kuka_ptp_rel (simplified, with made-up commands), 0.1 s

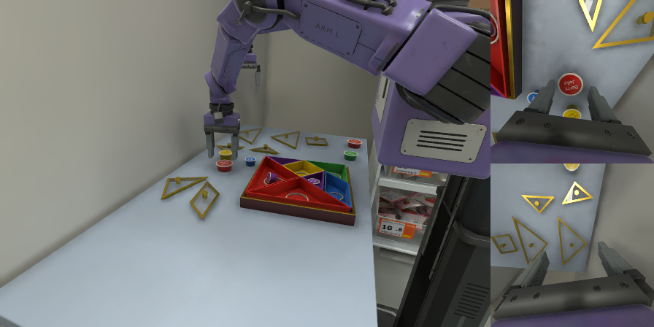R joints 128 42 48 82 90 97 -107, 570 -291 201, 0 0 -100, 96 27 0, 94. L joints 117 -5 41 77 -25 -65 -10, 524 -14 50, 0 0 -100, 99 16 0, 63. Torso joints 726. Base. Camera 192 675 355, 32 -86 -40, -93 -36 1

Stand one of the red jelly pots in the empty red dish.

R: PTP_REL {A1 -0.04, A2 -0.03, A3 0.00, A4 -0.07, A5 0.01, A6 0.00, A7 -0.03}
L: PTP_REL {A1 -0.59, A2 -0.36, A3 -0.32, A4 0.01, A5 -0.47, A6 0.84, A7 0.04}
